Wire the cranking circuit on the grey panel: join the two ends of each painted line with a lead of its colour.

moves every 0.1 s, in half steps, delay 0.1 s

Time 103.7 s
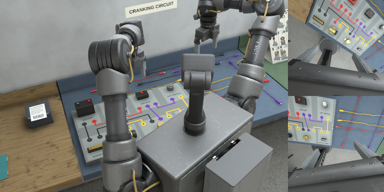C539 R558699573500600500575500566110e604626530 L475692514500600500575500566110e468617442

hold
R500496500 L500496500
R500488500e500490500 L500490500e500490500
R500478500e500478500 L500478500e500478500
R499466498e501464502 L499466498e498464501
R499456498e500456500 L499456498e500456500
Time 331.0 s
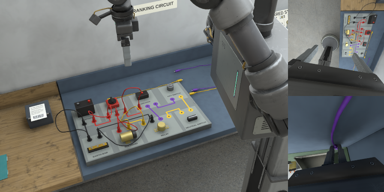C539 R630780693554564554429500570012e576694611 L476638477500600500488500599110e531563430

R470458470501500502500
R448450453500500507500e423392554
R434450436500502514500
R416450422501502526500
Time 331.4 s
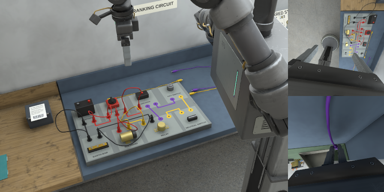C539 R621771685551566555429496570012e561672622 L475638477500600500488500599110e531563430

R405452412501500536500
R399458410497498546500
R396462409496498551500
R395468412497498556500
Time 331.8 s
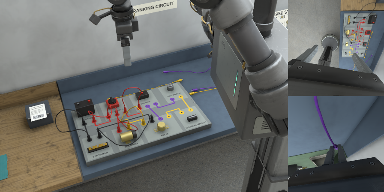C539 R605764671535576555431481570012e557654626 L475638477500600500488500599110e531563430

R395470412497498558500
R401474417495498557500
R406476421492498555500
R413478427492498552500
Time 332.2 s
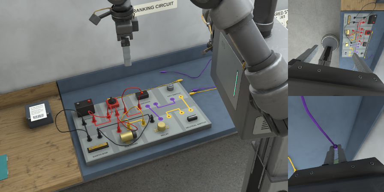C539 R586758654505584553442459570012e556640627 L475638477500600500488500599110e531563430

R413478427489498551500
R408480420488498552500
R403478419485498552500
R396478414479498551500
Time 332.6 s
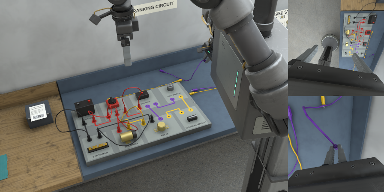C539 R567753637474585546459447574012e557643627 L476638477500600500488500599110e531563430

R392476412476498550500
R390478408473498545500
R388480405470500540500
R385480404468502534500
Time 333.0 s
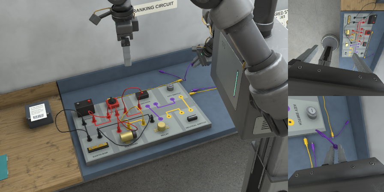C539 R546749621450580532474451583012e558646627 L476638477500600500488500599110e531563430

R385480404466504528500
R384478403465504524500
R387480403464504518500
R386480402464506515500
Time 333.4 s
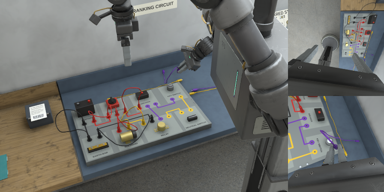C539 R527746605439577519484464592012e557645627 L475638477500600500488500599110e531563430

R384482400464508511500
R384484400464508508500
R386490402467508506500
R395518412474510501500
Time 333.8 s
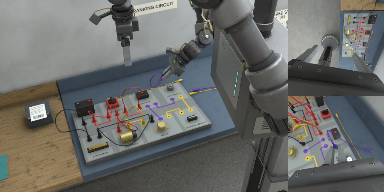C539 R503742584434575504492488599012e554646627 L476638477500600500488500599110e531563430

R405552422479512498500
R430584444485510496500e462600477
R455602463488508496500e462598473
R482592481
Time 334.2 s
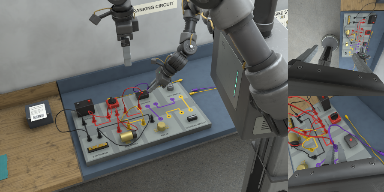C539 R488756572435576500498499600012e547663623 L475638477500600500488500599110e531563430

R497570492499502498500
R503540498
R503520501
R500506500
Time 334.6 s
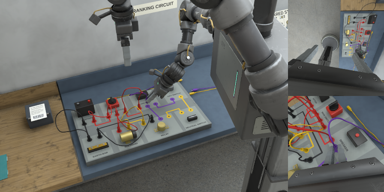C539 R488765571436577500499500600012e545670621 L475638477500600500488500599110e531563430

hold
hold
hold
hold
R502508499
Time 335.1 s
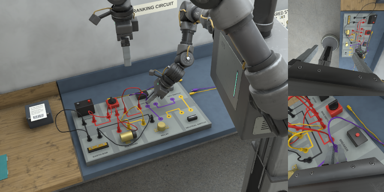C539 R487766571436577500499500600012e545671621 L475638477500600500488500599110e531563430

R502514499
R501518497
R502516499
R502516499
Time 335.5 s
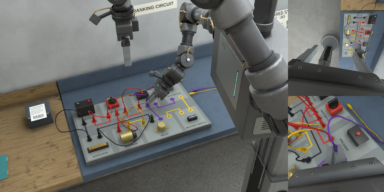C539 R488768571436577500499500600012e545673620 L476638477500600500488500599110e531563430

R502514499
R502510499
hold
R502506499499500498500
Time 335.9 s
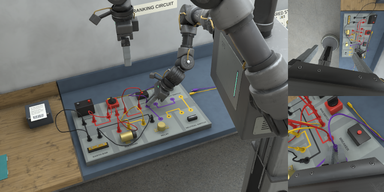C539 R487770571435576500500500600012e545675619 L476638477500600500488500599110e531563430

hold
hold
hold
R502510499
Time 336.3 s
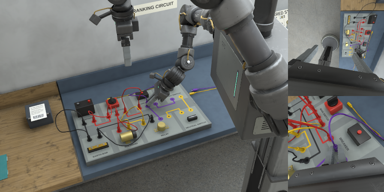C539 R487770571435576500500500600012e545675619 L476638477500600500488500599110e531563430

R500516500
R500520500
R500520500
hold
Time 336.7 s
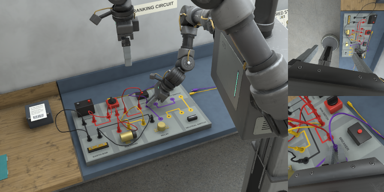C539 R488771571435576500500500600012e545675619 L476638477500600500488500599110e531563430

hold
hold
R500512500
R500506500
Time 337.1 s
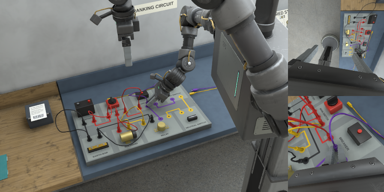C539 R488771571434575500500500600012e545676619 L476638477500600500488500599110e531563430

R500502500
R500498500
hold
hold
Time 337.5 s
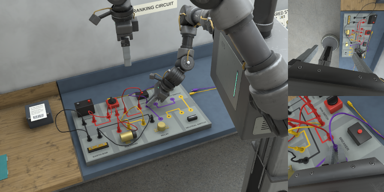C539 R487771571436576499500500600012e545675619 L475638477500600500488500599110e531564430

hold
hold
R500498500500500500516
hold
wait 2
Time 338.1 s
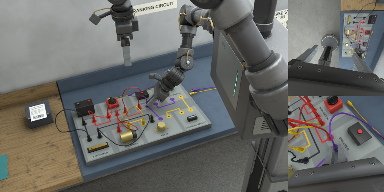C539 R487771571436577499500500600020e545675619 L475638477500600500488500599110e531563430

hold
hold
R502498499
R512482499
R527462501502500499500
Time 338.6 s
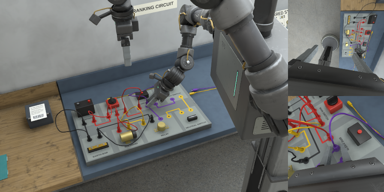C539 R488771571436577499499500600028e545674619 L475638477500600500488500599110e531563430

R548434513504502495500
R558422523505504487500
R546438534506510481500
R525466539505514479500
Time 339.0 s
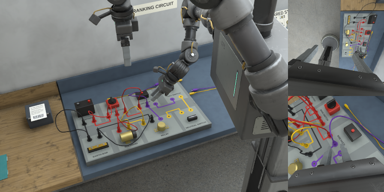C539 R497759574440580503501498600028e549660624 L476638477500600500488500599110e531563430

R507494539502514479500
R500504539502514479500
R497508534500512478500
R497508534500512478500
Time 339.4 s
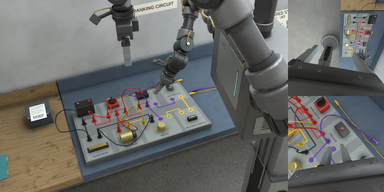C539 R498757580450586508509495600028e548654625 L475638477500600500488500599110e531563430

R497510534498510472500
R497514538497508468500
R496514547498502458500
R497516556498496448500
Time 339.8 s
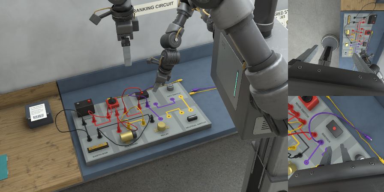C539 R497759588468594510515495599028e545653625 L476638477500600500488500599110e531563430

R497514563499484440500
R497514563500472434500
R499512559503462434500e411550459
R500510553506458435500e392546446
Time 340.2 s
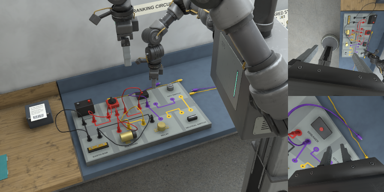C539 R496762600506599508500492600028e533660620 L476638477500600500488500599110e531563430

R500508546509456443500e390536440
R501508540510458447500e388522434
R504512544511456446500e384514420
R502516552513456445500e377518400
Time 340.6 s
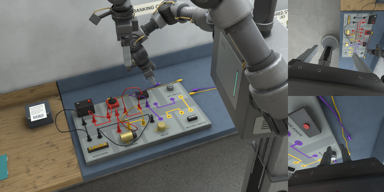C539 R497764609538591519470493595028e512665608 L475638477500600500488500599110e531563430

R498522557512462450500e386534389
R495528557510470459500e414550387
R496532544506480474500e448554412
R496534529
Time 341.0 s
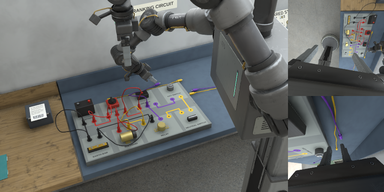C539 R497767618557576533451499587028e497670593 L475638477500600500488500599110e531563430

R499528516501494497500
R500518507
hold
R500504500
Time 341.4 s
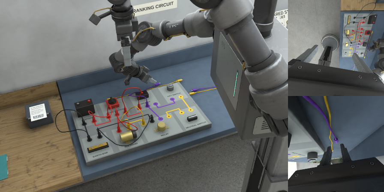C539 R497772622559572537446501584028e494678584 L476638477500600500488500599110e531563430

hold
hold
hold
R507508507
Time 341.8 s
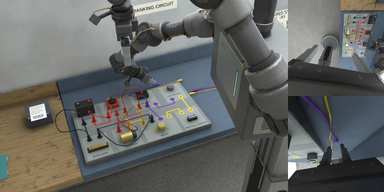C539 R496773622559572537446500584028e494678584 L475638477500600500488500599110e531563430

R515516514
R523526518500498500500
R521530517
R520530515501498502500
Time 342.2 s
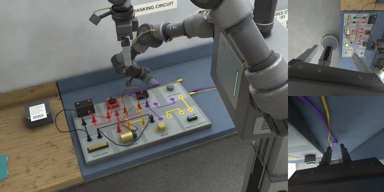C539 R499775624558572537446501584028e496680584 L475638477500600500488500599110e531563430

R515526511
R509516506
hold
hold
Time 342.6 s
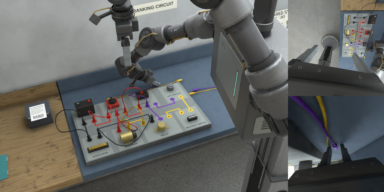C539 R502780626558572538445500584028e497684584 L475638477500600500488500599110e531563430

R500502500500498500472
hold
hold
hold
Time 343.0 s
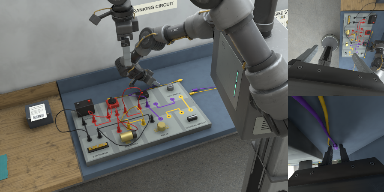C539 R502780626558572538445500583015e498684584 L476638477500600500488500599110e531563430

hold
hold
R500488500
R501470497
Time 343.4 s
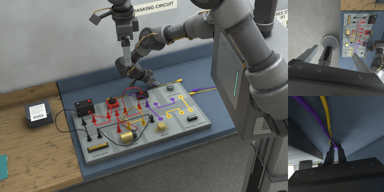C539 R502780626558572538445500583013e498684584 L476638477500600500488500599110e531563430

R499444488495502503500
R498424472488500508500
R496408449479500512500e532380588
R498404426471498515500e539380580
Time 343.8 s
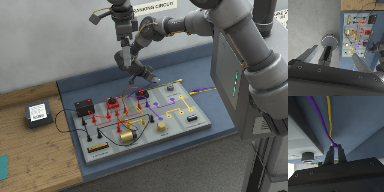C539 R501771624556575536445501583013e500672594 L475638477500600500488500599110e531563430

R496408403461500517500e543388570
R495418391456500518500e558414562
R493432381452502521500e566436557
R493442381452502526500
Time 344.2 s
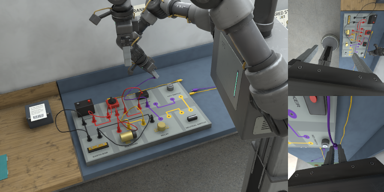C539 R500753605544588516442514580013e512649611 L475638477500600500488500599110e531563430

R495454380453504535500
R495462380455506541500
R496472381458508548500
R495480384462510553500
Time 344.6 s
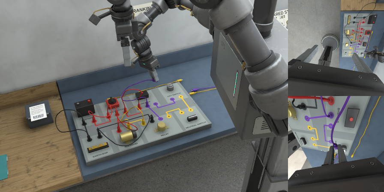C539 R499744582522597488440523576013e529645620 L475638477500600500488500599110e531563430

R495488387467510557500
R497496390469508558500
R499502401476506553500
R502508416480506548500
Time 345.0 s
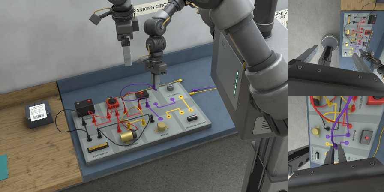C539 R498742561486594468436516575013e543646625 L476638477500600500488500599110e531563430

R503512430484504540500
R506518442487504534500
R509526457489502527500
R514534471492502523500
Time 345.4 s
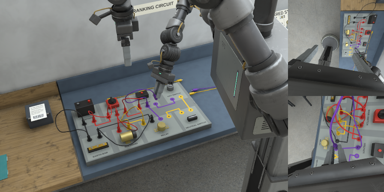C539 R499744549464585461435508576013e544648625 L476638477500600500488500599110e531563430

R514546485493500522500
R517556496492502523500e486558487
R515570504492502523500e489572484
R516578509492502520500
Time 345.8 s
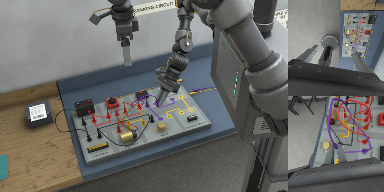C539 R501751545452576456435503576013e541656623 L475638477500600500488500599110e531563430

R510572508496500515500
R508560504
R503540501499500503500
R502522499
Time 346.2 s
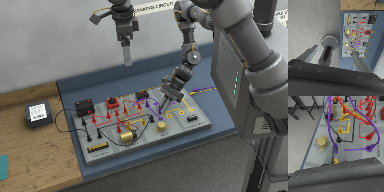C539 R503766547444569454436499577013e538671619 L475638477500600500488500599110e531563430

hold
hold
R500500500
hold
